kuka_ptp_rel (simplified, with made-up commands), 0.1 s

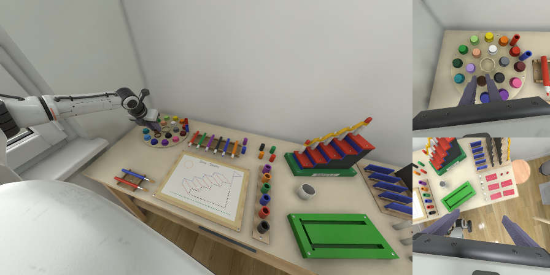R joints 14 109 20 113 -64 105 -137, 329 -419 1107, 17 -4 -98, -26 -97 0, 128. L joints 81 81 -96 91 72 -54 38, 514 549 807, 41 15 -90, 35 -94 0, 26. Torso joints 303. Base. Head 29 43. Camera 143 40 1277, 64 35 -68, 48 -88 0

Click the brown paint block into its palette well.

R: PTP_REL {A1 -0.04, A2 0.06, A3 0.03, A4 0.00, A5 0.03, A6 -0.03, A7 0.01}
L: PTP_REL {A1 -0.77, A2 -0.22, A3 -0.23, A4 -0.46, A5 -0.17, A6 1.01, A7 0.10}
L: GRIP(0.2)
